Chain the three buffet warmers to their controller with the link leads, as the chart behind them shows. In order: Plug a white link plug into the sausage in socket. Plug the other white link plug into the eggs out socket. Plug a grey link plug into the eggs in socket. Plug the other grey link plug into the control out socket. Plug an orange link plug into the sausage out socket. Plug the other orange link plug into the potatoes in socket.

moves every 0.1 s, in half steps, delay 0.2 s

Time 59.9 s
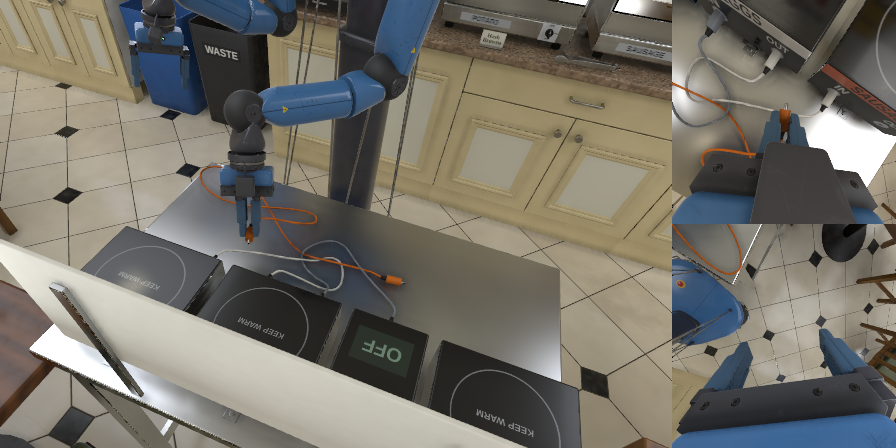C545 R403624481484598486410480462094e470599535 L462650390500589455400501501014e529596457

L400514532502526500500
L403514526500526500500
L415518514500524502500
L430520503502520502500
L455520488502514502500
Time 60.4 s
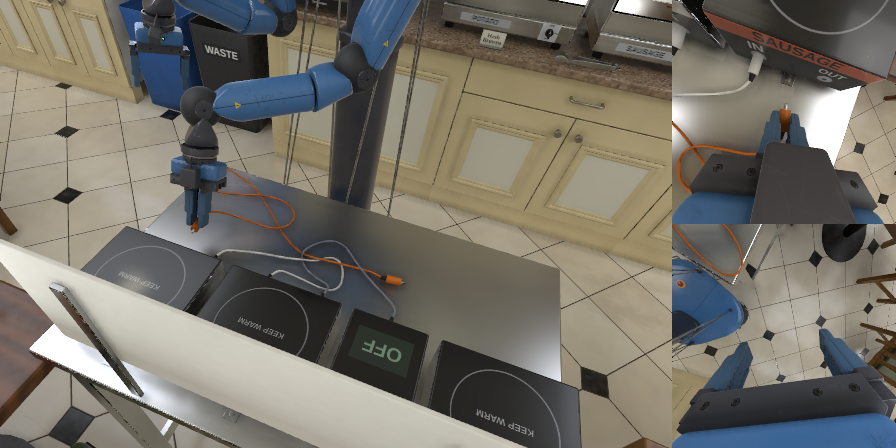C545 R403624481484598486410480462094e470599535 L435654398489589456403501526014e513590454

L475518479500510500500
L489512481
hold
hold
L502500500
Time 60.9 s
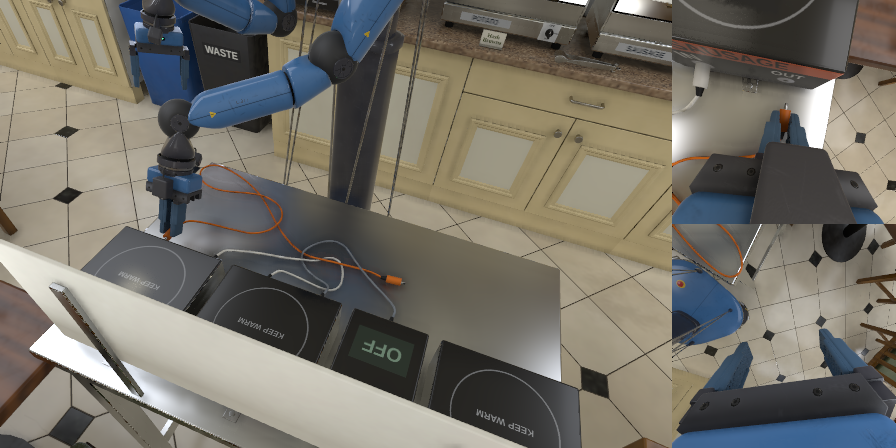C545 R403624481484598486410480462094e470599535 L425659394485589458406500535014e505585450

hold
hold
L499500484
L499500468
L496500466
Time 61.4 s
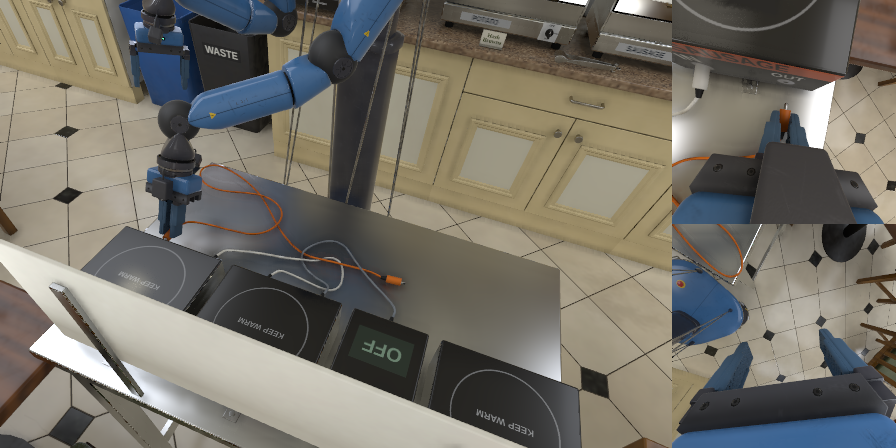C545 R403624481484598486410480462094e470599535 L425659394485589458406500535014e505585449

L493498472
L491498476
L491498476
L491500474
L489500471
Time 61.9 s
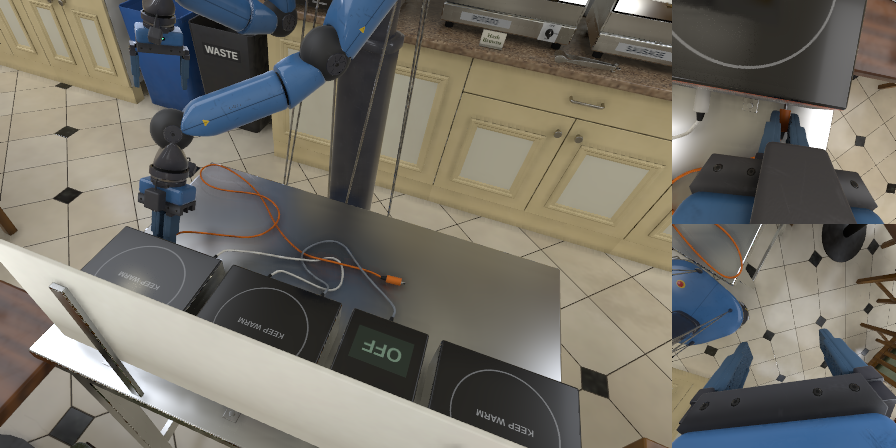C545 R403624481484598486410480462094e470599535 L424659386485590458406501535014e500580444

L489500475
hold
L496500492
L500500502
L502500504498500502500
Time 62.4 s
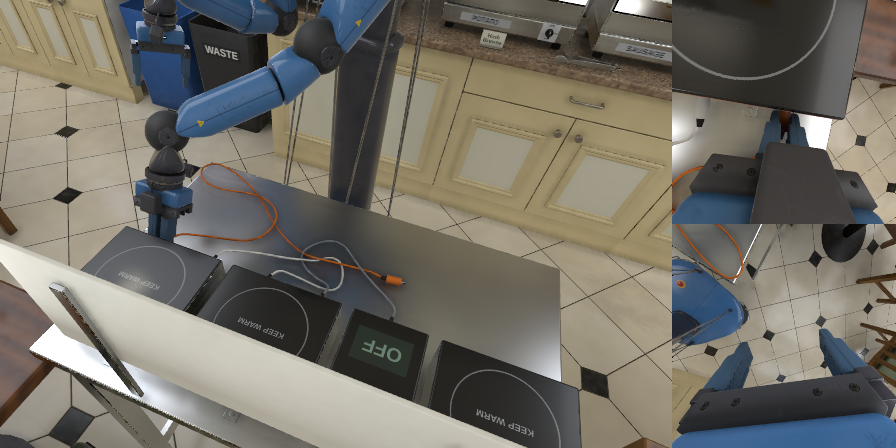C545 R404624482483598486410479462094e470599536 L423659385486590459406501535014e498578442

hold
hold
hold
B500500500
L500498502
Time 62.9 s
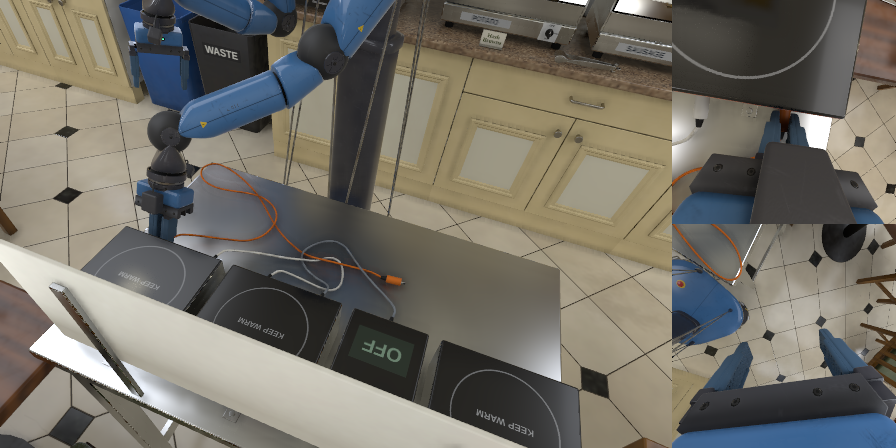C545 R403624481484598486410480462094e470599535 L423659385484589458406500535014e500580444

hold
hold
L500500500500500500518
hold
hold
